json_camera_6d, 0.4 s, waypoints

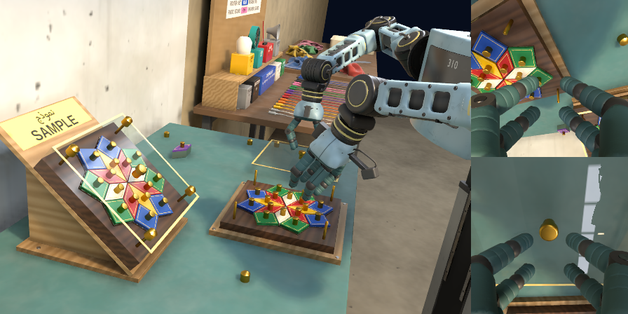R 197 -32 1386, -14 96 23, 95 20 -25, 32, tips 18 -24 131, 19 24 131, -19 24 131, -19 -24 131. L 138 55 916, -41 71 57, -65 21 -73, 20, tips 18 18 131, 19 -18 131, -19 -18 131, -19 18 131. Base. Camera 522, 10 -93 -36
{"right": {"position": [0.197, -0.032, 1.386], "rotation": [0.284, -0.181, 0.942, 0.948, 0.201, -0.247], "gripper": 0.032, "thumb": [0.018, -0.024, 0.131], "index": [0.019, 0.024, 0.131], "middle": [-0.019, 0.024, 0.131], "ring": [-0.019, -0.024, 0.131]}, "left": {"position": [0.138, 0.055, 0.916], "rotation": [0.640, 0.671, -0.374, -0.650, 0.213, -0.730], "gripper": 0.020, "thumb": [0.018, 0.018, 0.131], "index": [0.019, -0.018, 0.131], "middle": [-0.019, -0.018, 0.131], "ring": [-0.019, 0.018, 0.131]}, "base": [0.000, 0.000, 0.000]}

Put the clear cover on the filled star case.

{"right": {"position": [0.197, -0.032, 1.386], "rotation": [0.284, -0.181, 0.941, 0.948, 0.201, -0.247], "gripper": 0.032, "thumb": [0.018, -0.024, 0.131], "index": [0.019, 0.024, 0.131], "middle": [-0.019, 0.024, 0.131], "ring": [-0.019, -0.024, 0.131]}, "left": {"position": [0.127, 0.063, 0.852], "rotation": [0.763, 0.615, -0.196, -0.444, 0.279, -0.852], "gripper": 0.020, "thumb": [0.018, 0.018, 0.131], "index": [0.019, -0.019, 0.131], "middle": [-0.019, -0.018, 0.131], "ring": [-0.019, 0.018, 0.131]}, "base": [0.000, 0.000, 0.000]}
